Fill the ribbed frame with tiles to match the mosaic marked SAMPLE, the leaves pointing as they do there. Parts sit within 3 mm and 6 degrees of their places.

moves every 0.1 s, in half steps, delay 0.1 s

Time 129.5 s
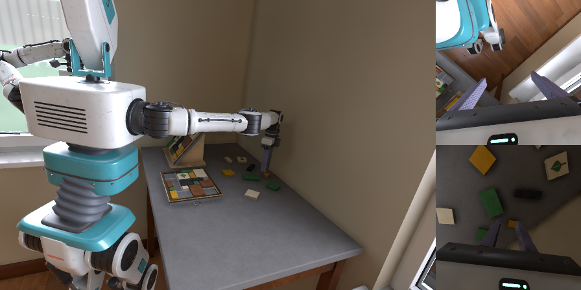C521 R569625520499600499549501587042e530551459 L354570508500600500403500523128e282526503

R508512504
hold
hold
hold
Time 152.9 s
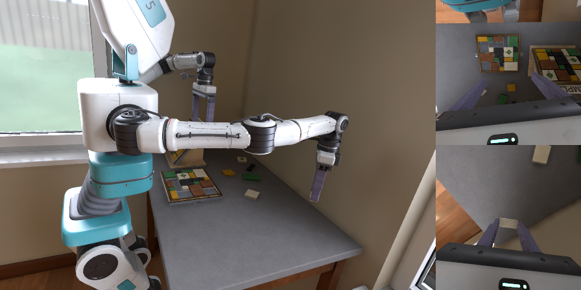C521 R594605433500600500538500592051e528543396 L487570500500600500452500588128e436513554

hold
L514500509
L532500518
L556500531
L573500540
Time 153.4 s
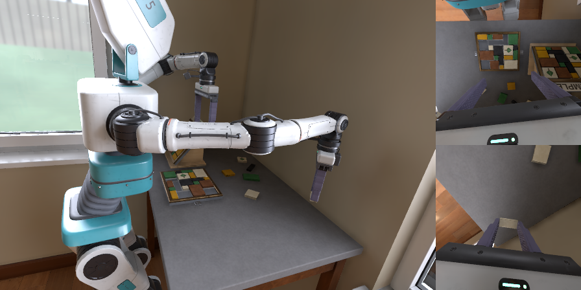C521 R594605433500600500538500592051e528543396 L491570502500600500452500588128e437514554

L582500543
L579500543e533508473
L562500534e527506476
L542500523e518502482
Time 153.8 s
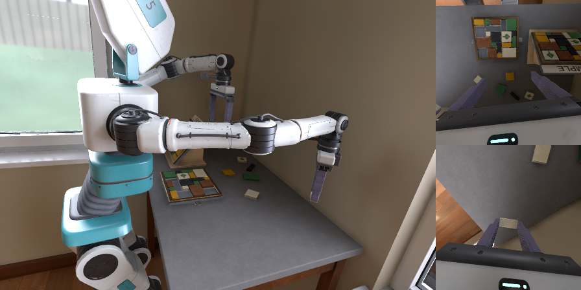C521 R594605433500600500538500592051e528543396 L508570511499600500452500588128e445517549

L523500511
hold
hold
hold
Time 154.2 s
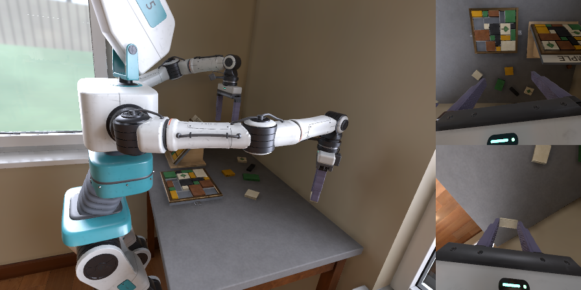C521 R594605433500600500538500592051e528543396 L514570515500600500452500588128e447517547

R480502508500504500500
R456506518500508500500
R428510527500512500500
R407512536501516501500
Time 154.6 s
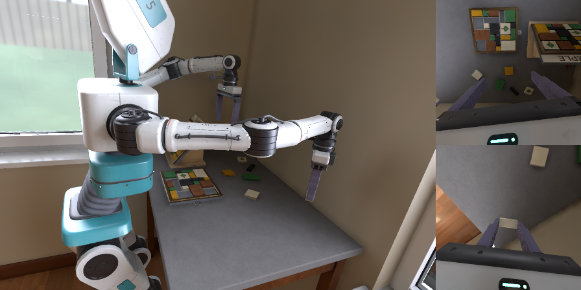C521 R589606435500600500541500591051e528543391 L514570515500600500452500588128e447517547

R395514542501518501500
R391516543501518501500
R388516543500518503500
R387516545500520503500
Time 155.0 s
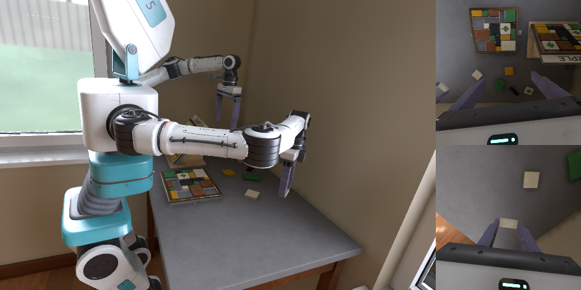C521 R567609443501600500553499585051e527545379 L513570515500600500452500588128e447517547

R387516545500520503500
R390516545501520501500
R390516545501520501500
R388516546500518503500e506500531
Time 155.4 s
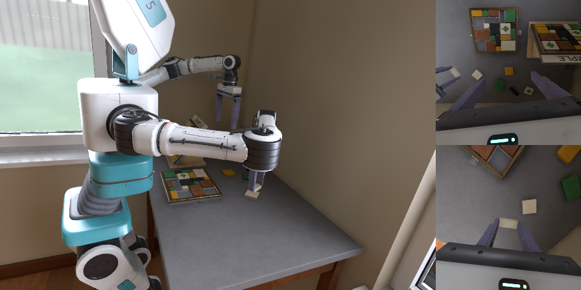C521 R542613453501600500565499576051e527546380 L513570515500600500452500588128e447517547

R387516545500518503500e507500541
R388516543501520501500e504502552
R390516545501520501500
R391514543500520503500
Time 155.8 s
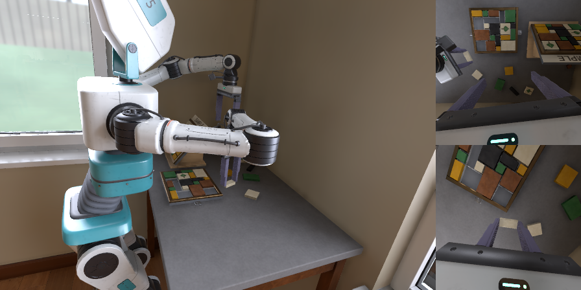C521 R517616463501600500575499566051e528546389 L513570515500600500452500588128e447517547

R390512545501520501500
R388516543501520501500
R388516543501520501500
R391516543501520501500
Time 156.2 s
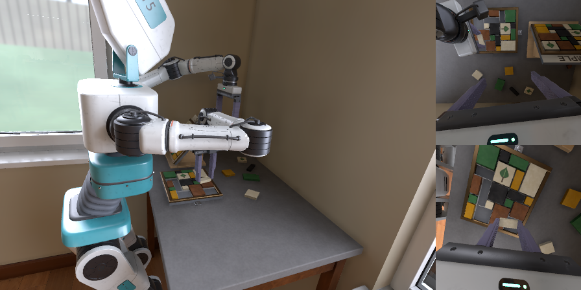C521 R493620473500600500584500554051e528548407 L513570514500600500452500588128e447518546

R391512543501520501500
R391506543501518501500
R411508535500516500500
R439514524500512500500
